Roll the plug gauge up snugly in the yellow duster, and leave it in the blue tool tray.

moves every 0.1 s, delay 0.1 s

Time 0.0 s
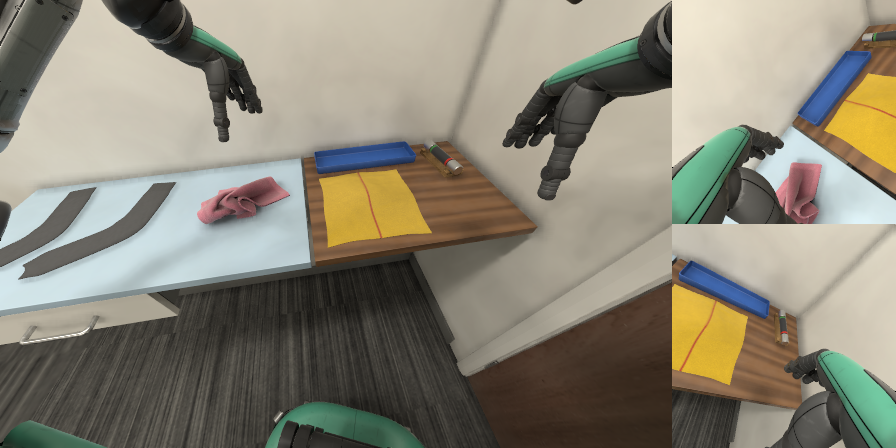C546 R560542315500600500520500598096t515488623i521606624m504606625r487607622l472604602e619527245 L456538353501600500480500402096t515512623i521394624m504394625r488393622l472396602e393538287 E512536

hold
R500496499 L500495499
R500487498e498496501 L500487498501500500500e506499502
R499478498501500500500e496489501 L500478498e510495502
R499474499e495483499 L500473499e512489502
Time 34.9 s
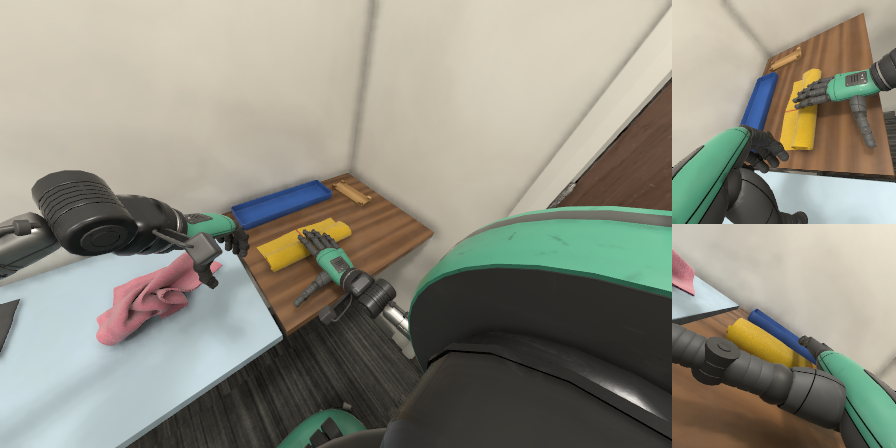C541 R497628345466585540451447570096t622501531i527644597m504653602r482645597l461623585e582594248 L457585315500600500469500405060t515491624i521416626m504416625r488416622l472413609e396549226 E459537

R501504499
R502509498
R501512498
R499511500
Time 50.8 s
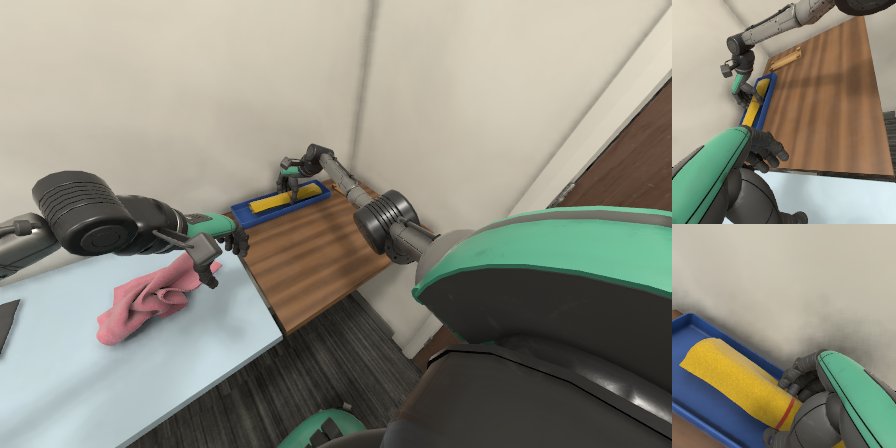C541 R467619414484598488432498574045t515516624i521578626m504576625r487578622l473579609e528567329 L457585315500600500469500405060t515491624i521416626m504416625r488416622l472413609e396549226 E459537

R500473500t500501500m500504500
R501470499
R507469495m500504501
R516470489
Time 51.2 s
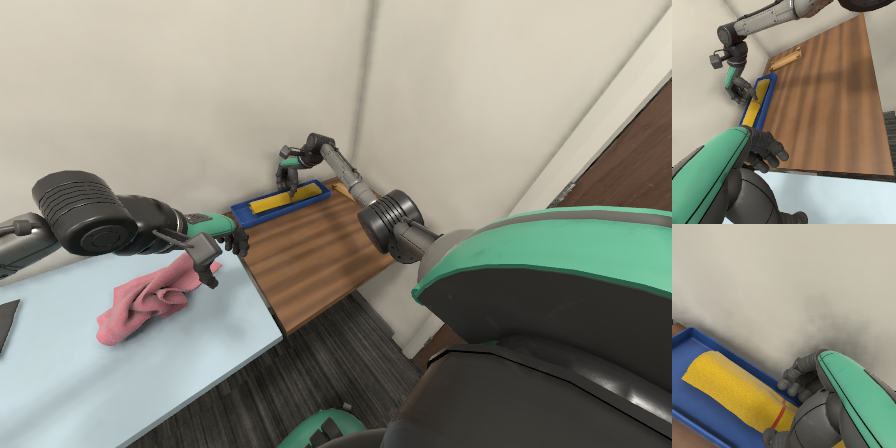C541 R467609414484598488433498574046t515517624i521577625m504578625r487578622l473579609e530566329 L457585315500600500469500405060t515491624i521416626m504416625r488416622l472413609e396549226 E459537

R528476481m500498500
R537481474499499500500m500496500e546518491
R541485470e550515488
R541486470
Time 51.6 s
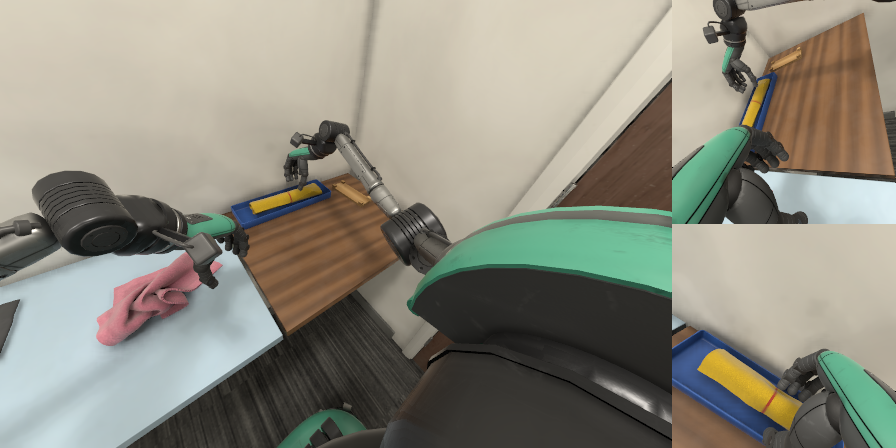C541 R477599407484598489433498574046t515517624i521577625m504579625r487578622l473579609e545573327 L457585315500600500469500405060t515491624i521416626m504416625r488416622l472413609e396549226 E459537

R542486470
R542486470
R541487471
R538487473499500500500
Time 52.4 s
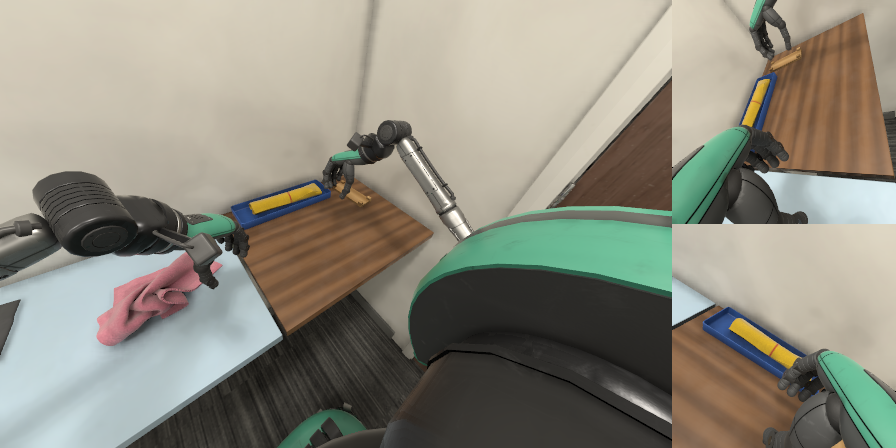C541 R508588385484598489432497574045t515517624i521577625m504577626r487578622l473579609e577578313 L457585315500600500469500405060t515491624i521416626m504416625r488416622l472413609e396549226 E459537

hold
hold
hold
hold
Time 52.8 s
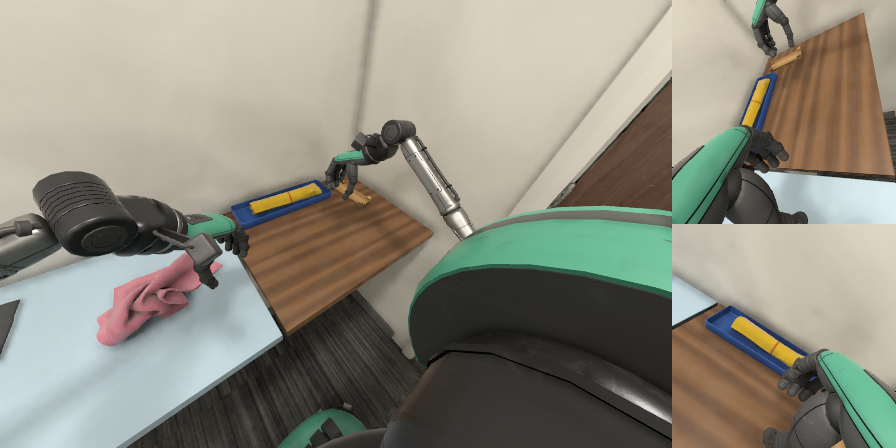C541 R509588384484598488432498574045t515517624i521577625m504577626r487578622l473579609e578578312 L457585315500600500469500405060t515491624i521416626m504416625r488416622l472413609e396549226 E459537

hold
hold
hold
hold
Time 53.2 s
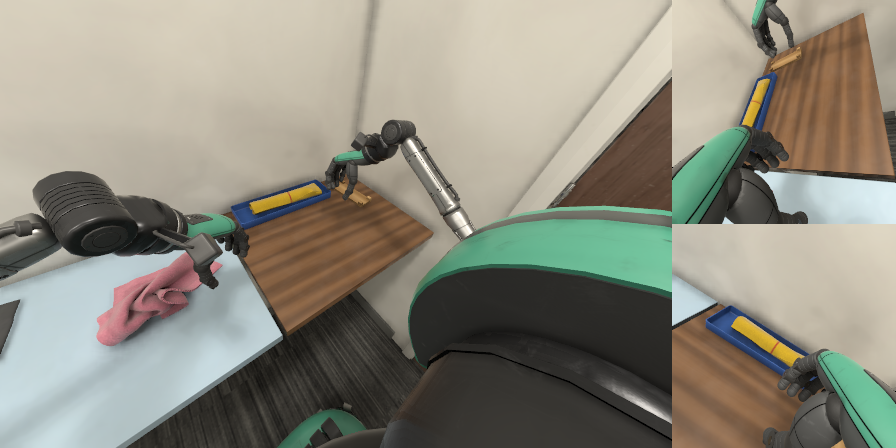C541 R509588384484598488432498573045t515517624i521577625m504577626r487578622l473579609e577578312 L457585315500600500469500405060t515491624i521416626m504416625r488416622l472413609e396549226 E459537

hold
hold
hold
hold
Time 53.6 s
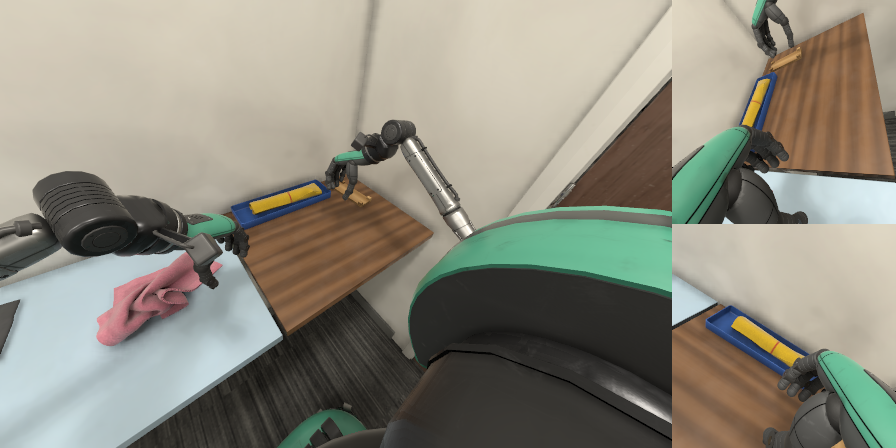C541 R509588384484598488432498574045t515517624i521577625m504577626r487578622l473579609e577578312 L457585315500600500469500405060t515491624i521416626m504416625r488416622l472413609e396549226 E459537

done
